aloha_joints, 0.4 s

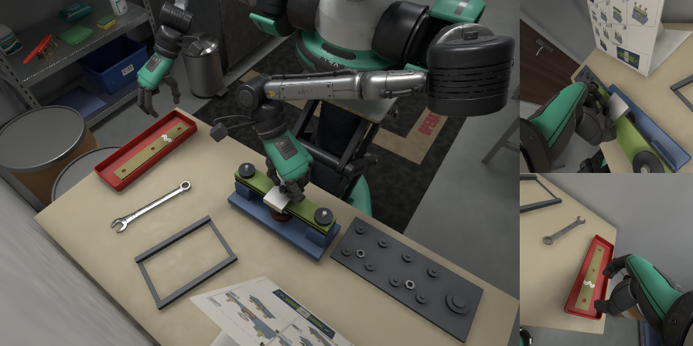R joints 116 103 -105 140 -119 70 -127, 402 -339 953, -1 1 -100, 98 -20 -1, 54, tips 15 12 125, 24 81 125, 7 81 125, -10 40 66, -22 39 60. L joints 125 16 -115 106 96 -102 155, 441 77 954, 0 1 -100, -27 -96 -1, 16, tips 17 -25 106, 17 -68 108, 7 -43 74, -10 -40 66, -22 -39 59. Torso joints 225. Base. Camera 772 282 1542, -46 -38 -80, -60 80 -3
[2.181, 0.287, -2.005, 1.845, 1.673, -1.788, 2.710, 0.16, 0.017, -0.025, 0.106, 0.017, -0.068, 0.108, 0.007, -0.043, 0.074, -0.010, -0.040, 0.066, -0.022, -0.039, 0.059, 2.026, 1.789, -1.829, 2.440, -2.071, 1.230, -2.214, 0.56, 0.015, 0.012, 0.125, 0.024, 0.081, 0.125, 0.007, 0.081, 0.125, -0.010, 0.040, 0.066, -0.022, 0.039, 0.060, 0.225, 0.000, 0.000, 0.000]

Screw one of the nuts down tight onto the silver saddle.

[2.181, 0.289, -2.005, 1.850, 1.668, -1.785, 2.705, 0.09, 0.017, -0.030, 0.106, 0.017, -0.063, 0.108, 0.007, -0.044, 0.074, -0.010, -0.040, 0.066, -0.021, -0.039, 0.059, 2.026, 1.789, -1.829, 2.440, -2.071, 1.231, -2.214, 0.56, 0.015, 0.013, 0.125, 0.023, 0.081, 0.125, 0.007, 0.081, 0.125, -0.010, 0.040, 0.065, -0.021, 0.039, 0.059, 0.225, 0.000, 0.000, 0.000]
